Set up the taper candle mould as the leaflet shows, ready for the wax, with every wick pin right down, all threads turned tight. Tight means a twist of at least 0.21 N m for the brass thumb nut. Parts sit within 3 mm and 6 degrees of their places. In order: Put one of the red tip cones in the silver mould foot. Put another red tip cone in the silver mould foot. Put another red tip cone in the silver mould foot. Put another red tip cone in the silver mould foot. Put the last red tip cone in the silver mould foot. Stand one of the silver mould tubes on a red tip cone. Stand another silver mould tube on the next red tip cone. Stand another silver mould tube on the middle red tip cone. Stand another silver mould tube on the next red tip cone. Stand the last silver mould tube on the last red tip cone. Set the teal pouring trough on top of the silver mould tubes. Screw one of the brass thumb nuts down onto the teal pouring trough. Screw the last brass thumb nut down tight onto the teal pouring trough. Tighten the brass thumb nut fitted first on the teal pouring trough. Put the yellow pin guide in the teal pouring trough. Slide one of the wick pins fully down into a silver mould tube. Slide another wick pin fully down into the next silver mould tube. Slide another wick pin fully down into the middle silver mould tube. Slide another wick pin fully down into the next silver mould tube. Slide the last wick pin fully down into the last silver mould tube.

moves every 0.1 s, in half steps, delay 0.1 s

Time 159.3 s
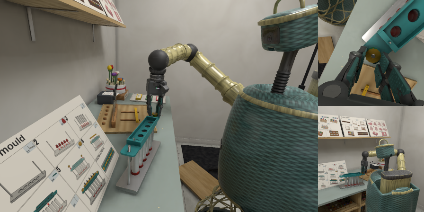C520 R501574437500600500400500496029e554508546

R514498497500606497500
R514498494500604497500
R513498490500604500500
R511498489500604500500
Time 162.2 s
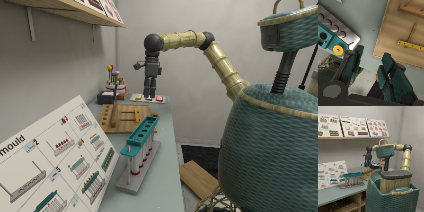C520 R491558460498600494480506598042e576493550

R467516574497462506500
R464516577497462506500
R463516581497464506500
R461518583497464506500
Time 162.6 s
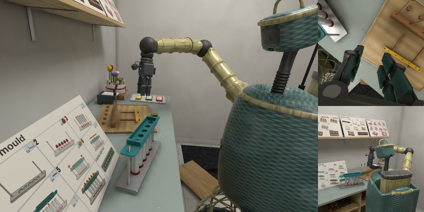C520 R483562477496599490453507588042e578505560

R461518583499462507500
R463518584499462507500
R462518585497464509500
R459516585497464509500
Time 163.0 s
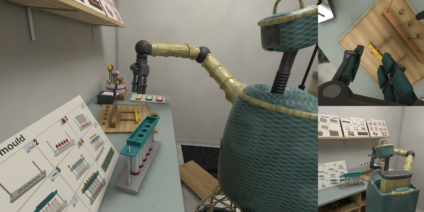C520 R474565496495599486430507571042e580515568

R460516584499462507500
R460516581499462507500
R463516578499464510500
R464516574499464510500e496540516
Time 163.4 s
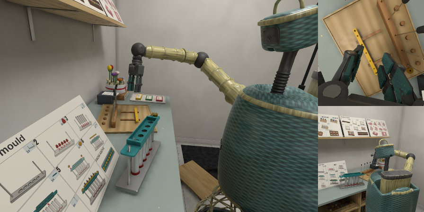C520 R466569514494598482413503549042e580524572

R466516573500462508500
R461518574500462508500
R457522578499464510500
R454526581500464511500
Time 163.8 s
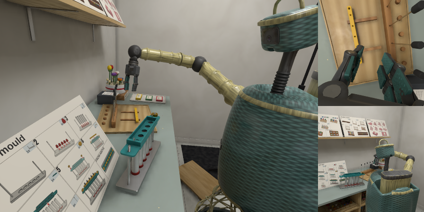C520 R457573530493597478403498522042e577532574

R450532577500464511500
R444536566500464511500
R441542546500464511500
R441546529500464511500
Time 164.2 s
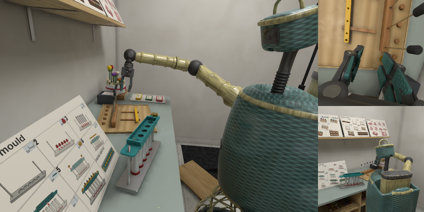C520 R445581545492596475401490495042e569539572

R446546512500468511500
R452546501500474511500
R465540493500482508500
R479532490501490504500
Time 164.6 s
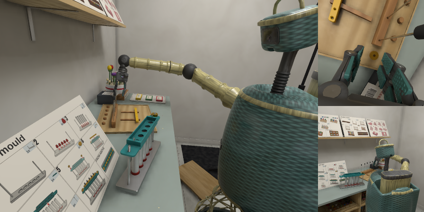C520 R435591546491595472405483475042e561545569

R491516492
hold
hold
hold
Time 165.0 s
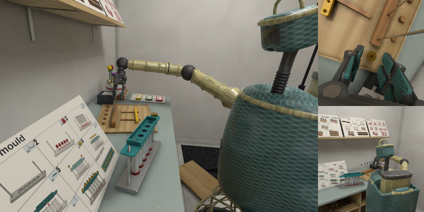C520 R434593545490596472405483474042e560546569

hold
hold
R501498499
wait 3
R497508492504492501500
R494518486510482501500
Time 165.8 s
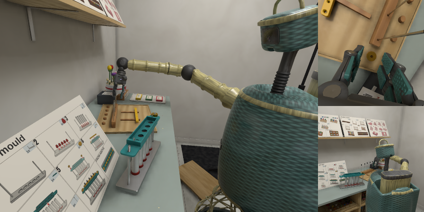C520 R434593545490596473406483471042e560546569

R494524483516478501500
R493528485516480501500
R494536486510486501500
R496544487
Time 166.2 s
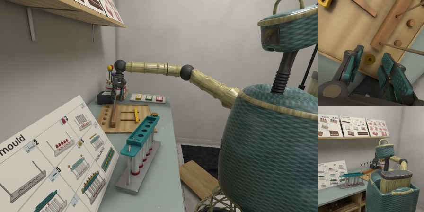C520 R433600542493598481411485457042e557546567

R497538492
R498526493
R500514494
hold
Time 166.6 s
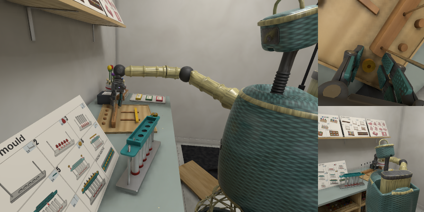C520 R432606540493598481411485457042e556549567

R500500500
R500498500500500500482
hold
hold
hold
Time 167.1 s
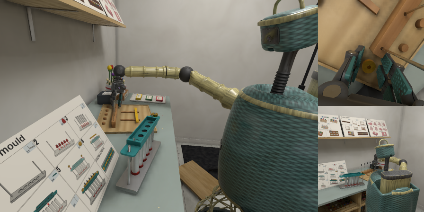C520 R432606540493598481411485457029e556549567

R501496499
R500478500
R500458500500500500493
R500456497500500500504
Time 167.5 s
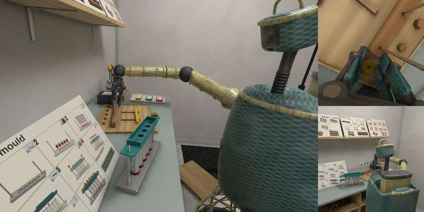C520 R432603541493598481411485457029e556547567

R500466497
R499482499
hold
hold
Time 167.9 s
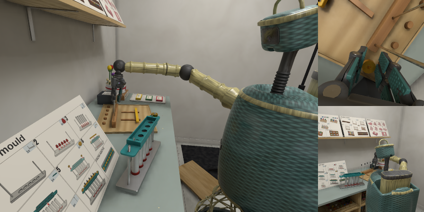C520 R432598540493598481411485457029e556545566

hold
hold
R492470503500498500500
R476442505501496499500
R452428495503490500500
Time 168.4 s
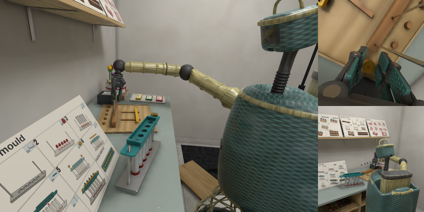C520 R431594541493598481412485456029e553543564

R435432478503484500500
R439438454504482499500
R454444430506482500500
R478448411504484501500
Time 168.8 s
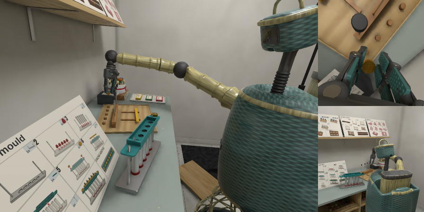C520 R419580534496598482417487446029e539538549

R496452401501486501500
R511456399501488501500
R520456402501490499500
R528456402501490499500
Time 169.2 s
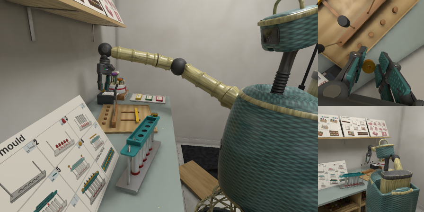C520 R419570514497599484423488437029e538531545

R533458403500488500500
R538460406500488500500
R541462406500488497500
R543468405500488497500
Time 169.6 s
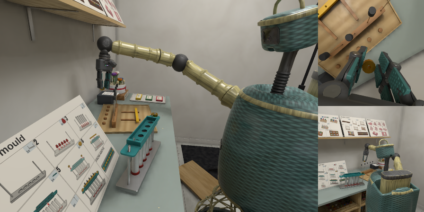C520 R426561493498599485429489431029e539525542

R544474403499488499500
R545478405499488499500
R547482403500488497500
R547486400501488499500
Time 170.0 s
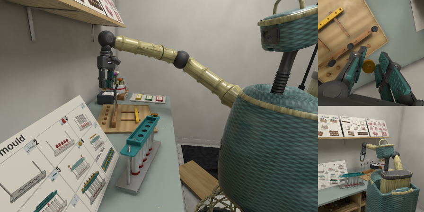C520 R436556473501599486435490425029e539520539

R545488402500488500500
R545488402499488499500
R545492402500488497500
R545494399500488497500
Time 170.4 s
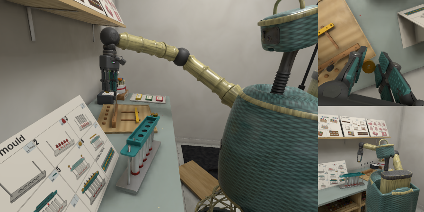C520 R447554451503599487442491419029e537516534

R547492400499488499500
R545492402499488499500
R543494402500488500500
R544496400500486500500
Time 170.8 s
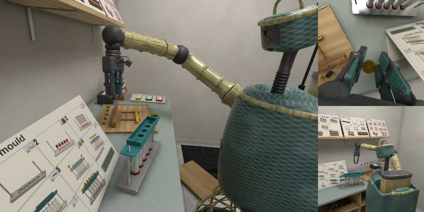C520 R457553430505599487449491414029e533512525

R547494400499486499500
R545492402499488499500
R544492400500488497500
R544492400500488497500
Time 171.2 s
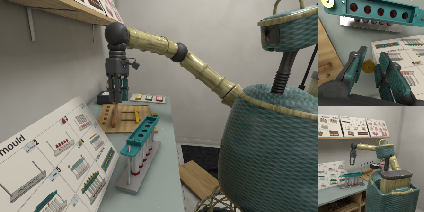C520 R466551409506599488458492410029e528509514

R544492400500488500500
R541492400500486500500
R543492399499486499500
R540498399499486499500
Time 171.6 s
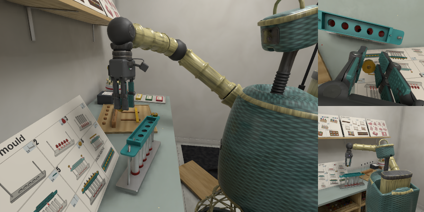C520 R476550387508599490467493406029e524506499

R537504405499486499500
R533516418499488499500
R526526436499492499500
R518530462499494499500
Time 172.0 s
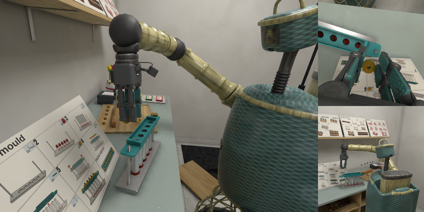C520 R484552368511599490476493403029e520506485

R511528480
R506518494
hold
hold
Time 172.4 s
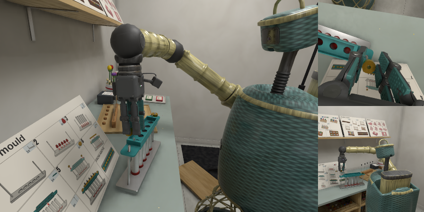C520 R486557364511599490478493403029e519508484

hold
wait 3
R499500501
hold
hold
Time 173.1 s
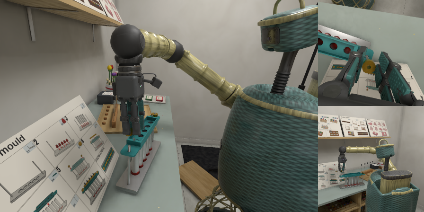C520 R485557364511599490478493403029e519508484

hold
R501512501
R501524501500500503500
R501530501
R503528500
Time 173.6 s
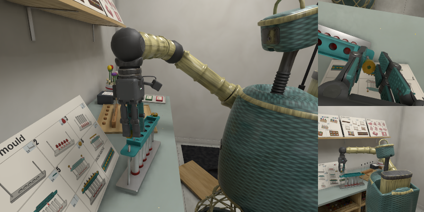C520 R486561365510599490478492403029e518509485

R500524500
R500520500
R500514500
R500512500
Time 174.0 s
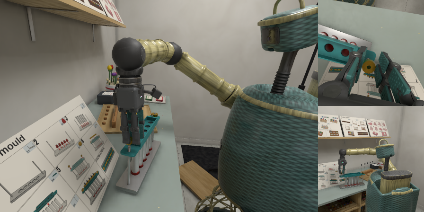C520 R486566365510599490478492403029e517511486

R500510500
R500510500
R501516499
R501520499
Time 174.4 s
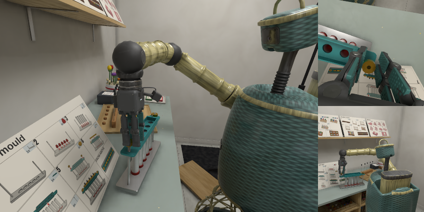C520 R486567365510599490478492403029e517512486

R500522500
R499512501
R499508501
hold
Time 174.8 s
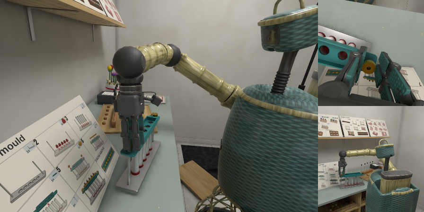C520 R486570365510599490478492403029e516513486

hold
hold
R497502494501544499500e516470498
R496502490500588497500
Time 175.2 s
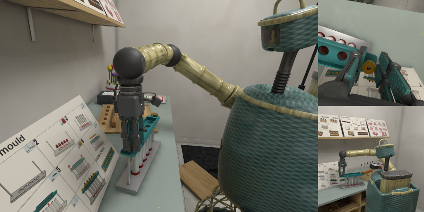C520 R486571364510599490474492404029e517511486

R493500490500606500500e542426494
R491498492499606501500e549420484
R490498493500608500500e553420474
R489498494500608500500e556420463
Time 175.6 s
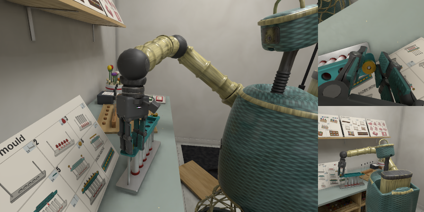C520 R485571362501599485414493449029e526496482

R489498497501606501500e559418451
R489498500501606501500e563418441
R487498502501606501500e566422433
R490498504501606501500e568430424
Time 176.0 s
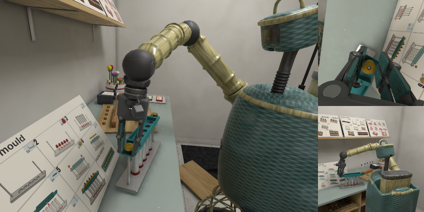C520 R482571362490599489404493526029e539480471

R490498507503606500500e568436416
R492498509501606499500e567444411
R494498511501608501500
R497498511501606501500
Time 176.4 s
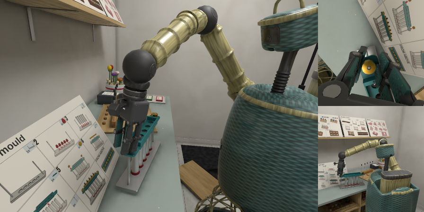C520 R479571363487599499451494587029e552468454

R500498511503600500500e522490452
R502498510503594500500e483514492
R503498508501564499500e476518510
R501498504501526499510e486510509
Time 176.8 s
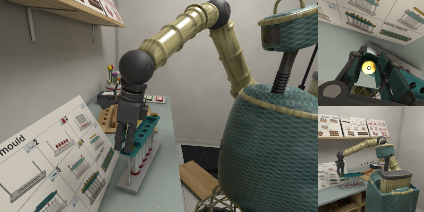C520 R479571366489599509520493598029e553468449

R501502499496478490507
R498506493487432479500
R494510494487406479500e413572586
R498506490493398487500e430564560
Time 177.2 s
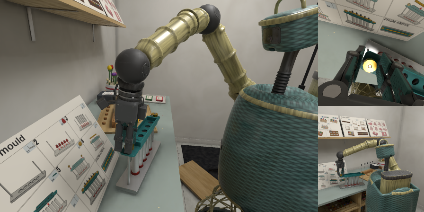C520 R479572365497600502493497600036e540478462

R507500484499396496500
R508500486500394500500
R507502493500394500500
R511500494500396500500e462548527
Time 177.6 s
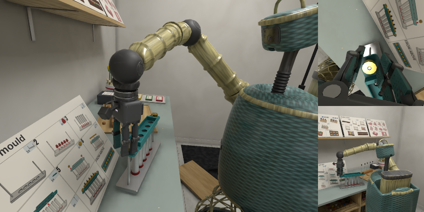C520 R480573362500600500424500565036e529490470

R514500494500396500500e468546524
R514500497501394501500
R513500501501394501500
R511500503500396500500
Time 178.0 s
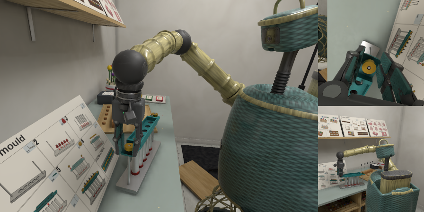C520 R483572362500600501400500492036e522500475

R513502504500396500500
R511502508500394500500
R510500510500394500500
R506500511501396501500
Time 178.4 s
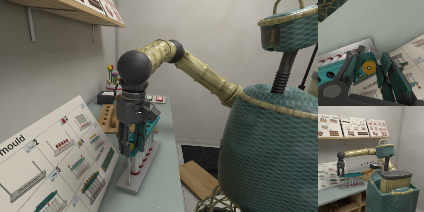C520 R485572363500600500436500423036e515512481

R504502510501418501500
R501500504500460500500
R500500497501514499489
R498500490501566499500e515462484
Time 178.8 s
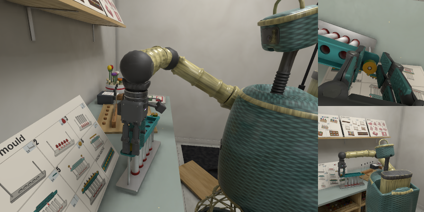C520 R486572364500600500476500403036e514516482

R496500487500596500500e522448480
R493500490500606500500e525448480
R490498493500606500500e528448477
R489498494500606500494e529448478
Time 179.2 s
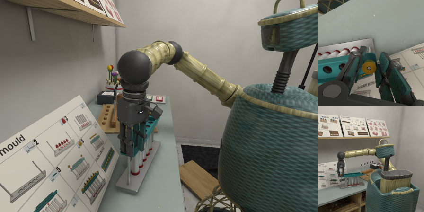C520 R485573362500600500419500441029e519506477

R487498496500606500500e531448477
R487498499500606500500e534448477
R487498502501606501500e535448476
R487498504501604501500e538448473
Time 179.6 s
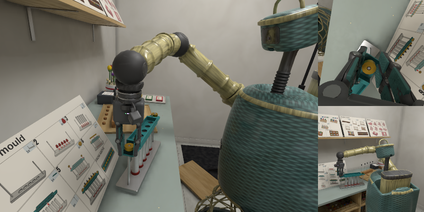C520 R482573361501600500401501517029e525495473

R489498506501604501500e541446473
R489498509501606501500e543446470
R492498511501606501500e546446467
R494498511501604501500e549446464
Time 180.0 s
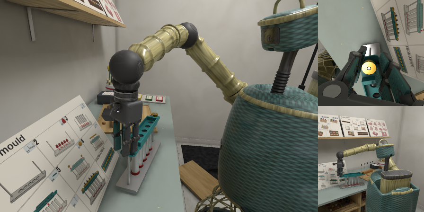C520 R479573363501600499443501582029e534484467

R496498513501604501500e552448461
R499498513501604499500e553450457
R502498510501582499500e543462464
R500498506501540501500
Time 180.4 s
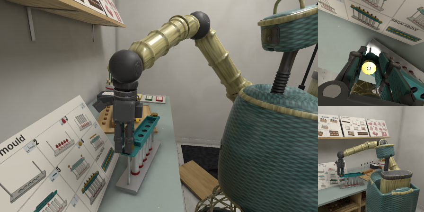C520 R479573366501600499516501599029e544474459

R500498500501486501510
R498498493501434501507
R500498489500404500500
R501500487500396500500e450550535
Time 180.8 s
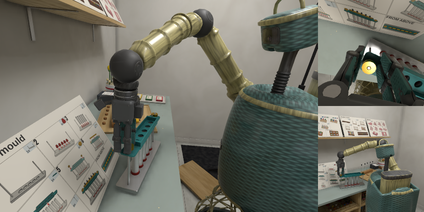C520 R479572365499600500494500600036e539480464

R504502487500394500500e454548530
R508500489501394501500
R510500490501394501500
R511500491500396500500
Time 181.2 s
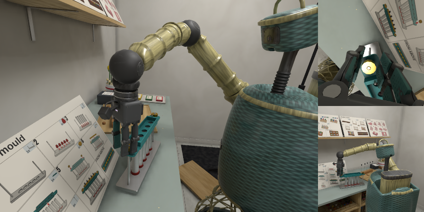C520 R480572362499600500424499565036e529490470

R511500494500396500500
R513502498500396500500
R514502500500394500500e471546522
R514500503501394501500e472546520
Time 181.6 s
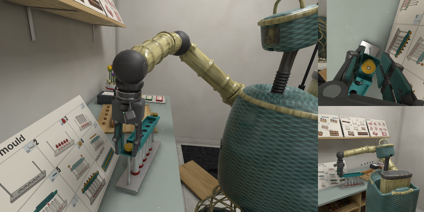C520 R483573361500600500400500492036e521501476

R514500505501394501500e472548520
R511502508501396499500
R510502510501396499500
R507500510501394501500
